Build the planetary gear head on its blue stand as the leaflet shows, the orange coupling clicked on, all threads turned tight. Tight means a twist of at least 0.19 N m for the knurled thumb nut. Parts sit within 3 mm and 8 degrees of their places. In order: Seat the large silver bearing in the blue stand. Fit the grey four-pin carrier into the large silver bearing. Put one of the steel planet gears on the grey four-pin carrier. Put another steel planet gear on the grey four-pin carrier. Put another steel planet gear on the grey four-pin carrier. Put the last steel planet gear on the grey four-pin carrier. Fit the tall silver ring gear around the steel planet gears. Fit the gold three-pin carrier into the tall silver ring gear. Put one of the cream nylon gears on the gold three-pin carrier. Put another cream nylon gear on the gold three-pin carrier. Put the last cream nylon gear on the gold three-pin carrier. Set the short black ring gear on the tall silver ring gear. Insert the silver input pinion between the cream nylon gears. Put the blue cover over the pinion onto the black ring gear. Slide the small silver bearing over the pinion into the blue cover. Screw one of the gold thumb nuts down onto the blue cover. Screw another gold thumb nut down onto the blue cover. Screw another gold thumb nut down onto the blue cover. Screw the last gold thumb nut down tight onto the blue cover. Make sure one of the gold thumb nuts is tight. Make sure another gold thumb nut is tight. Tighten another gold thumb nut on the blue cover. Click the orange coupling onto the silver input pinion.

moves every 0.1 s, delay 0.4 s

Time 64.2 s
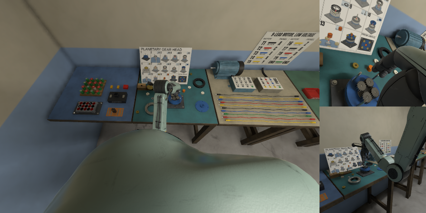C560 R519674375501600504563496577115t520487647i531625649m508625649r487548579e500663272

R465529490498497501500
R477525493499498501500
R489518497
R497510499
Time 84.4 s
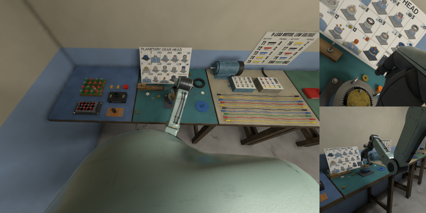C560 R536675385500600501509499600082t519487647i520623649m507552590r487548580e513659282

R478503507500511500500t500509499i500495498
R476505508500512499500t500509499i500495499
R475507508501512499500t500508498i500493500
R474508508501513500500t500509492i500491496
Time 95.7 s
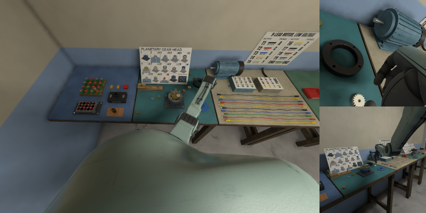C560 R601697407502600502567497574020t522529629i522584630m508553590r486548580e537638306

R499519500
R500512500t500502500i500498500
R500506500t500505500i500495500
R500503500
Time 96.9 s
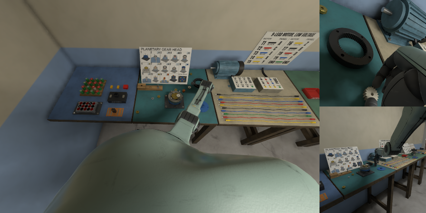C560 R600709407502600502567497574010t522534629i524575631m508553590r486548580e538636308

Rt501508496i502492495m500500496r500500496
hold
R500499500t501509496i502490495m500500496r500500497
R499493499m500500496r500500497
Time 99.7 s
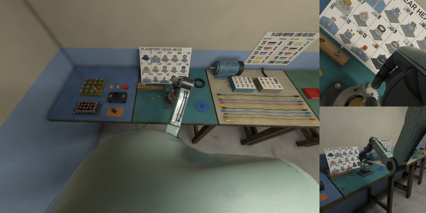C560 R534680391500600504493496600009t522536629i524574631m508554576r486551568e514657285

R501509500
R500507499
R500505500
R500505500
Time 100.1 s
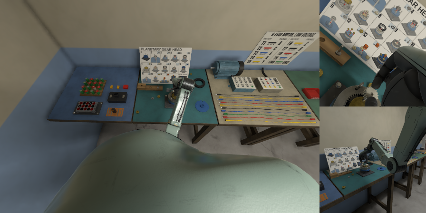C560 R534682392499600504493496600009t522536629i524574631m508554576r486551568e515657285

R500504500
R500503500
R500501500
hold
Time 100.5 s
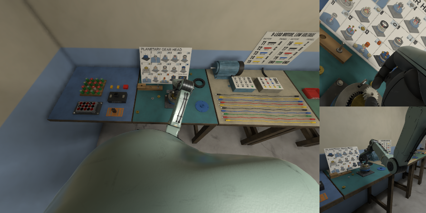C560 R535685392499600504493496600009t522536629i524574631m508554576r486551568e514658284

hold
R500502500t500506497i502492496r500501499
R500505500t500502499i501497499r500501500
Rt500499500i500501500r500499500
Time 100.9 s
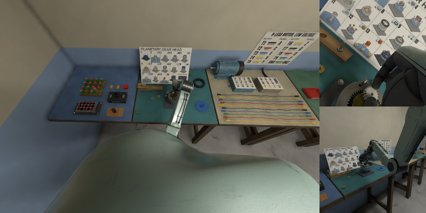C560 R535686391499600504493496600009t522536629i524574631m508554576r486551568e514658283

Rr500499501
Rt500498500i499502500
Rt500498500
Rt500497500i499503500
Ri499505499m500499505r500499504
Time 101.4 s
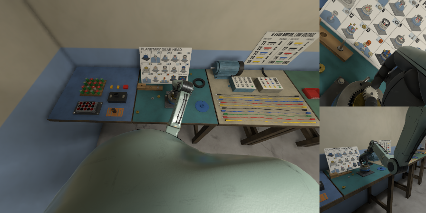C560 R535687391499600504493496600009t522535629i524574631m508554576r486551568e514658283

Rt500499500i500504499m500500507r500499506
Rt500501500m500500507r500498508
R500499500m500500507r500499507
R500492501m500499506
R502485503500501500500t500498500i499502500m500499505r500500503
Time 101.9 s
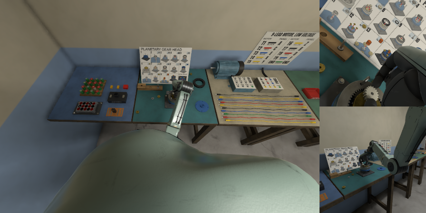C560 R535687391499600504493496600015t522532629i523579631m508553579r486550571e514658283

R510481508500502500500t500496500i499504500
R518481514499503500500
R528489523500506500500
R536500530500508500500
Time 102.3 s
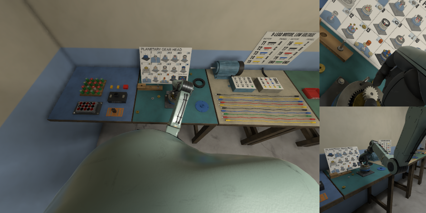C560 R535686391499600504493496600014t522533629i523580631m508553587r486548578e514658283

R539509532500508500500
R539514532501508499500
R537518530501508499500
R535520528501507499500
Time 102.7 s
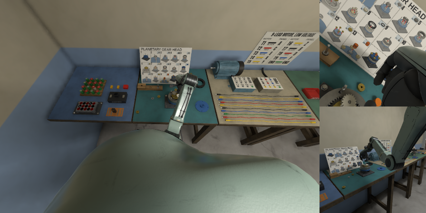C560 R542679398499600503499497600020t522529629i522584631m508552589r486548580e519654291

R530522525501506499500
R527523522501506499500
R522521517502505499500
R514517511502504499500
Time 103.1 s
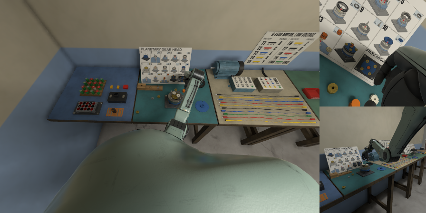C560 R559685412499600502510498599020t522529629i522584631m508552589r486548580e526645303

R507512506
R502506502
R500502500
hold
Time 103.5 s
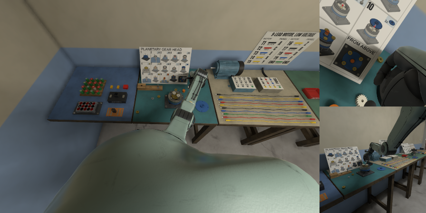C560 R572695422500600503519497598020t522529629i522584631m508552589r486548580e533634313

hold
R500506500
R500512500
R500518500
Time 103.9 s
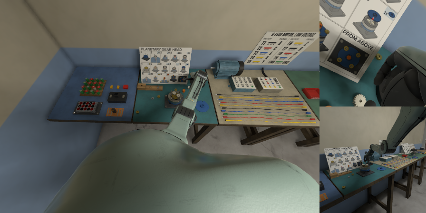C560 R574697423500600504520496598020t522529629i522584631m508552589r486548580e534633314

R500522500
R500519500
R500512500t500502500i500498500
R500506500t500505500i501495500
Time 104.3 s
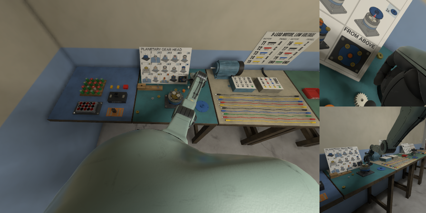C560 R574701423500600504520496598020t522529629i522584631m508552589r486548580e534632314

R500503500i501495500
Ri501495500
Ri500495500
Rt500501500i500495500
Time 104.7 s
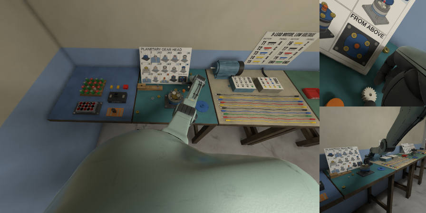C560 R574708423500600504520497598018t522530629i523583631m508552589r486548580e535630316

Rt500502500i500495500
Rt500503500i501495500
Rt500504500i501495500
Rt500501499i500498499
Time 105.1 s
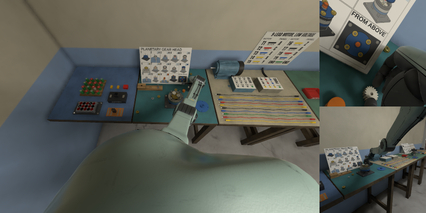C560 R574709423500600504521496598011t522534629i523576631m508552589r486548580e535630316

Rt501505497i501495496m500500497r500500497
Rt501508496i502492495m500500496r500500496
Ri502491495
R500499500t500509496i501490495m500500496r500500497
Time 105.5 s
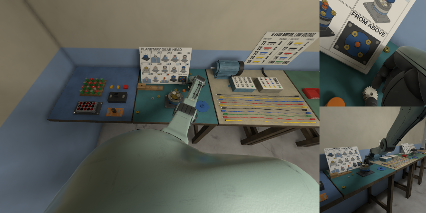C560 R574709423500600504521496598008t522535630i524573632m508552589r486548580e535630316

R499493500m500500496r500500497
R499485499m500500496r500500497
R496475496500498500500m500500496r500501497
R493469493500496500500m500500496r500501497
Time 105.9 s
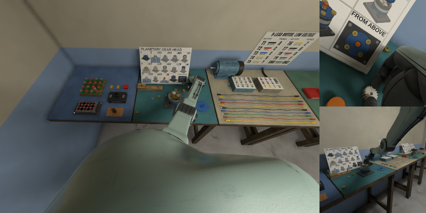C560 R574709423500600504520496598008t523535629i524574631m508552586r486548576e535630316

R489467489500493500500
R484469484499490500500m500501497r500501497
R481471480499488500500
R477473476499486501500
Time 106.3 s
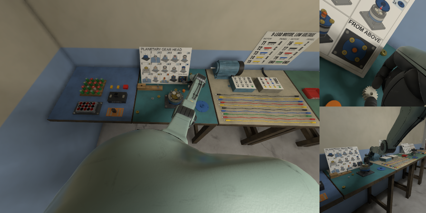C560 R573702422501600504519496598008t523535629i524573631m508552581r486549573e534634313

R473477473499483501500m500501499r500502498
R471481471499482501500
R472485471499482501500
R472489471499483501500
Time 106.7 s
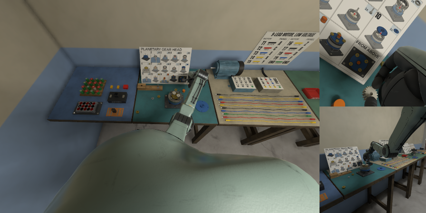C560 R566688416501600504506496600008t523536629i524573631m508553577r486550569e531641306

R472493471499483501500
R471495471498482501500
R472497471498482501500
R473500473499483501500
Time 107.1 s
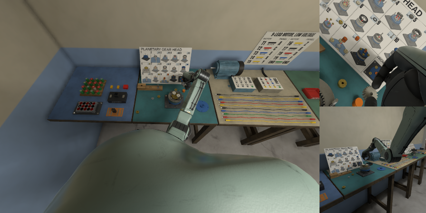C560 R554679404500600505480496598009t523536629i524573631m508554576r486552567e527647299

R475504475499484501500
R481506481499488501500
R488508489499493501500
R495505496499497501500
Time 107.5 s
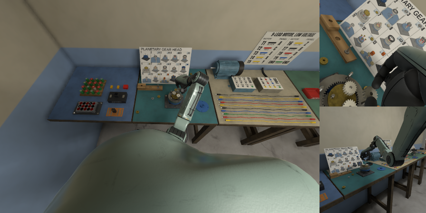C560 R540677389499600504453496588009t523536629i524573631m508554576r486552567e523653291

R499502499
hold
hold
R500504498499500499500
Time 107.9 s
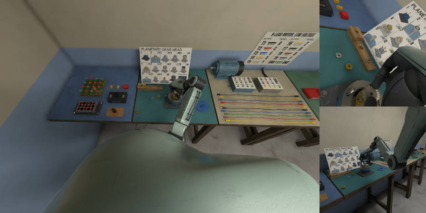C560 R533679382499600503440496580009t523536629i524573631m508554576r486552567e521655288

R500508498
R499510499499500499500
R500509499
R500507500
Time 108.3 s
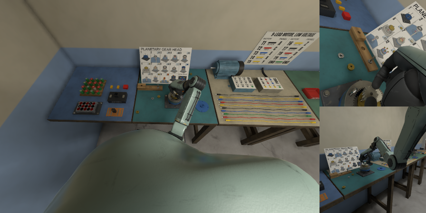C560 R533680382498600503440497580009t523536629i524573631m508554576r486552567e521655288

R500505500
R500504500
R500504500
R500504500
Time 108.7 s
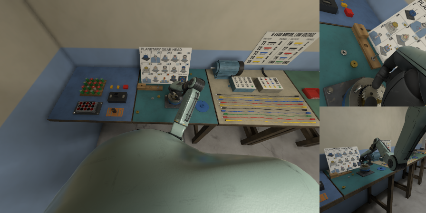C560 R533684381499600501440499580009t523536629i524573631m508554576r486552567e520656287

hold
hold
R500498500
R500492500
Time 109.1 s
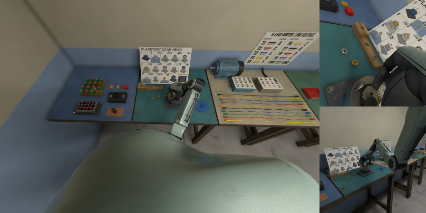C560 R533685382499600502440498580009t523535629i524573631m508554576r486552567e520656287

R500487500
R500486500
R500491500
hold
R500500500
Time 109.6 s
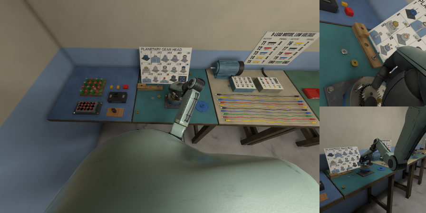C560 R533683381499600502440498580009t523535629i524573631m508554576r486552567e520655287

hold
hold
R500504501
R500508501
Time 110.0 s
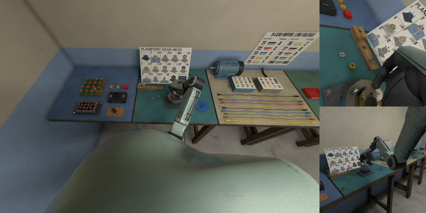C560 R533680382500600502440498580009t523535629i524573631m508554576r486552567e521655288

R500509501
R500509500
R500507500
R500505500
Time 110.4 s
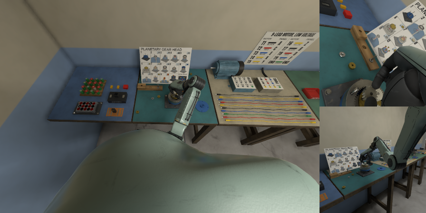C560 R533681382499600502440498580009t523535629i524573631m508554576r486552567e521655288

R500505500
R500505500
hold
hold
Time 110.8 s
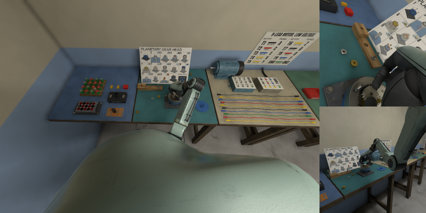C560 R533684382499600501440498580009t523535629i524573631m508554576r486552567e520656287

R500498500
R500492500
R500486500
R500485500
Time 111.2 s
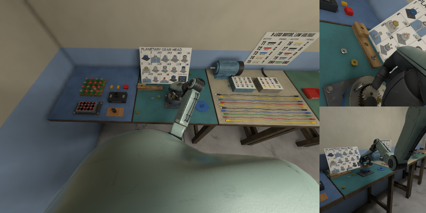C560 R533685382499600502440498580009t523535629i524573631m508554576r486552567e520656287

R500491500
hold
hold
R500504501
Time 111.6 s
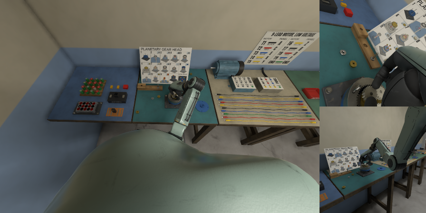C560 R533682382500600502440498580009t523535629i524573631m508554576r486552567e521655287

R499508501t499509496i502490496
R499510500499500499500
R500510500
R500507500
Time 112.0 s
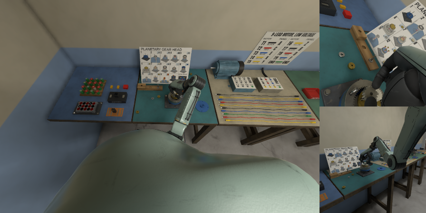C560 R533679382500600502440498580009t523535629i524573631m508554576r486552567e521655288

R500505500
R500505500
R500505500
hold
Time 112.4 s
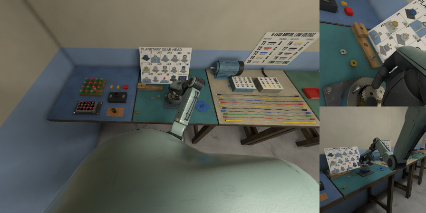C560 R533683382500600501440500580009t522536629i524573631m508554576r486552567e520655288

hold
hold
R500502500t500505498i501495498
R500504500t500500499i500499500
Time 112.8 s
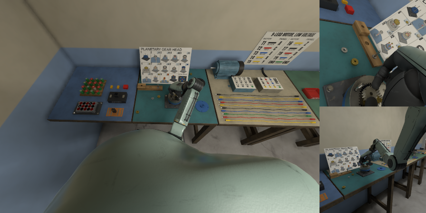C560 R533686382500600501440500580009t522536629i524573631m508554576r486552567e520655287

R500504500t500499500i500501500
hold
Rt500498500i500502500
Ri500502500
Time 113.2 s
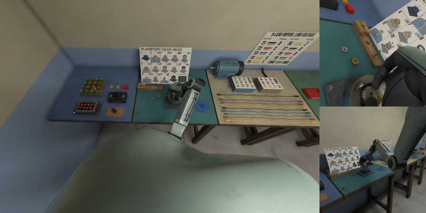C560 R533687382500600501440500580009t522536629i524573632m508554576r486552567e520656287

Rt500496500i499505500
R500499500t500498500m500500501r500499501
R500494500i499504499m500499506r500498506
R500488500t501502500m500500507r500497508
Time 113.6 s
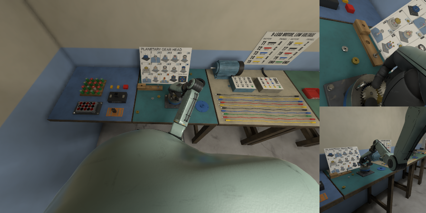C560 R533687382500600501440500580012t522534629i524575631m508554576r486552567e520656287

R500481500t500502500m500500507r500497508
R499476500m500500507r500499506
R499479500i500499500m500499506r500500504
R500486500r500500503
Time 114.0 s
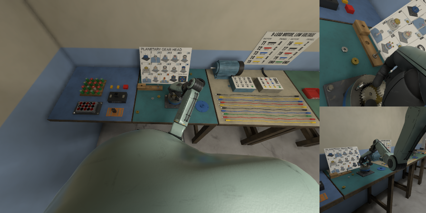C560 R533685382500600501440500580016t522532629i523580631m508553581r486550572e520655287

R500493500m500499502
Rm500500501
R500500500
hold
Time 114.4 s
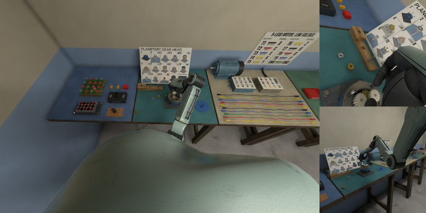C560 R533677382501600501440500580014t522533629i523580630m508553588r486549578e521654289

hold
Rt501497505i500504506m500500505
Rt501485515i500519517m498506526
Rt500471519i503534518m498533551
Rt499465514i506536511m500563552
Rt498470504i505523502m502559532
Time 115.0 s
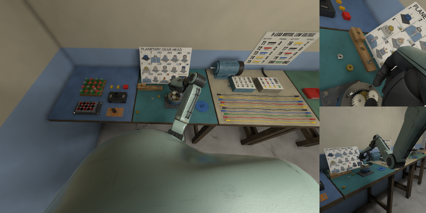C560 R533676382500600501440500580014t522533630i523580632m508552590r486548580e521654290

Rt498483498i505509499m501540508
Rt498492498i503503499m501518500
hold
hold
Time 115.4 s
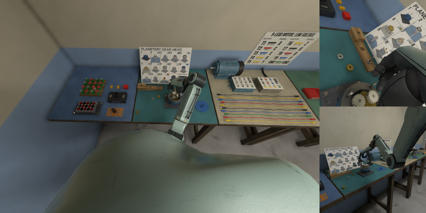C560 R533676382500600501440500580101t521495650i528622650m507608650r486548580e521654290

hold
R500495500
R500490500
R500483500
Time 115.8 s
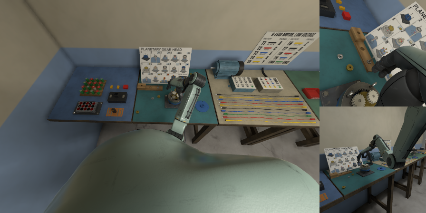C560 R533676382500600501440500580115t519487647i531625649m508625650r486548580e521654290

R500479500
R500482500
R500488500
R500494500
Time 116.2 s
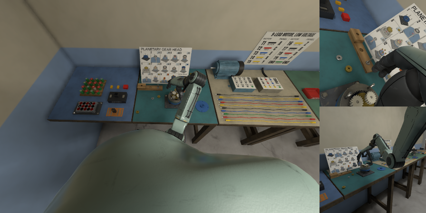C560 R533671382500600501440500580115t519487647i531625649m508625650r486548580e522653292

hold
hold
hold
B506500500
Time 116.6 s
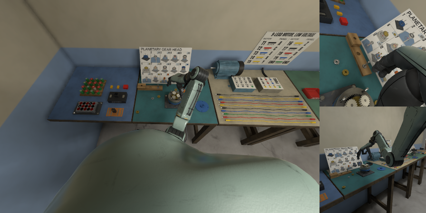C560 R533666382500600501440500580115t519487647i531625649m508625650r486548580e523652294

B517500500
B529500500
R498502504500500500500 B539500501
B547500501
B552500501
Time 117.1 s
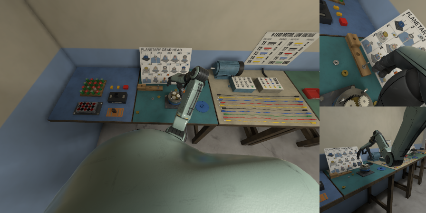C560 R533665383500600501440499580115t519487647i531625649m508625650r486548580e523652295

B554500501
B554500501
B551500501
B545500501
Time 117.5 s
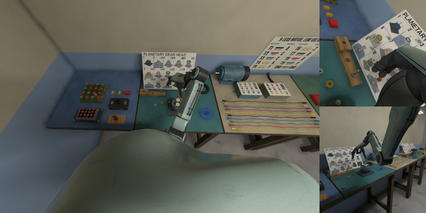C560 R533666382500600501440499580115t519487647i531625649m508625650r486548580e523652293

B537500500
B527500500
B515500500
hold
